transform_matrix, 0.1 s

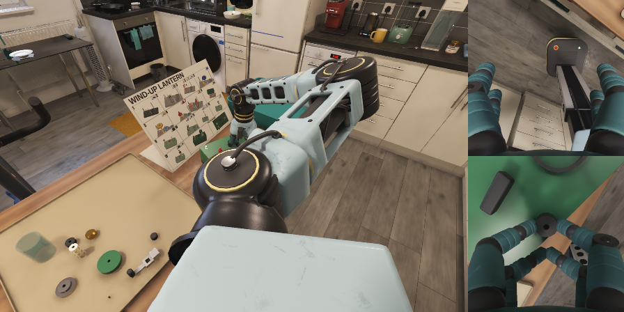R 99 -659 98, 0 0 -100, -99 14 1, 18, tips 18 -17 130, 19 18 131, -19 6 127, -19 -5 126. L 328 226 345, 0 0 -100, 0 -100 0, 112, tips 19 66 131, 19 -66 131, -19 -66 131, -19 66 131. Base. Head -83 44. Camera 61 -83 623, 9 -71 -69, -99 -12 0
right matrix: -0.144 -0.990 -0.004 0.099 -0.990 0.144 0.005 -0.659 -0.004 0.005 -1.000 0.098; gripper: 0.018; thumb: 0.018 -0.017 0.130; index: 0.019 0.018 0.131; middle: -0.019 0.006 0.127; ring: -0.019 -0.005 0.126
left matrix: 1.000 0.001 -0.001 0.328 0.001 -1.000 0.000 0.226 -0.001 0.000 -1.000 0.345; gripper: 0.112; thumb: 0.019 0.066 0.131; index: 0.019 -0.066 0.131; middle: -0.019 -0.066 0.131; ring: -0.019 0.066 0.131
base: 0.000 0.000 0.000
head: -1.450 0.767

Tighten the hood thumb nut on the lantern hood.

right matrix: -0.746 -0.666 -0.003 0.110 -0.666 0.746 -0.001 -0.666 0.003 0.001 -1.000 0.098; gripper: 0.003; thumb: 0.018 0.004 0.122; index: 0.019 -0.011 0.117; middle: -0.019 -0.009 0.118; ring: -0.019 0.010 0.118
left matrix: 1.000 0.001 0.000 0.328 0.001 -1.000 0.000 0.226 0.000 0.000 -1.000 0.344
head: -1.448 0.766
